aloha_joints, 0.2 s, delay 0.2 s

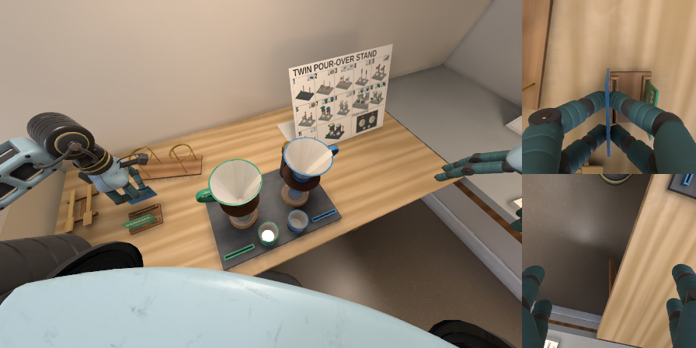R joints 94 89 -75 120 100 -106 -19, 362 -378 1021, 0 0 -100, 63 78 0, 112, tips 19 -66 131, 19 66 132, -19 66 132, -19 -66 131. L joints 113 117 -116 137 -101 94 -123, 274 405 886, 0 0 -100, -82 -57 0, 0, tips 18 6 131, 19 -8 131, -19 -7 131, -19 7 131. Torso joints 655. Base. Head 12 57. Camera 119 14 1341, 53 11 -84, 20 -98 0
[1.964, 2.043, -2.022, 2.392, -1.766, 1.632, -2.151, 0.00, 0.018, 0.006, 0.131, 0.019, -0.008, 0.131, -0.019, -0.007, 0.131, -0.019, 0.007, 0.131, 1.637, 1.561, -1.307, 2.099, 1.741, -1.849, -0.325, 1.00, 0.019, -0.066, 0.131, 0.019, 0.066, 0.132, -0.019, 0.066, 0.132, -0.019, -0.066, 0.131, 0.655, 0.000, 0.000, 0.000, 0.202, 1.001]

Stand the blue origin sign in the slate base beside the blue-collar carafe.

[2.062, 1.585, -1.941, 2.283, -1.500, 1.668, -1.832, 0.00, 0.018, -0.003, 0.126, 0.019, 0.004, 0.124, -0.019, 0.006, 0.125, -0.019, -0.006, 0.125, 1.637, 1.563, -1.307, 2.100, 1.741, -1.849, -0.325, 1.00, 0.019, -0.066, 0.131, 0.019, 0.065, 0.132, -0.019, 0.065, 0.132, -0.019, -0.066, 0.131, 0.655, 0.000, 0.000, 0.000, 0.202, 1.001]
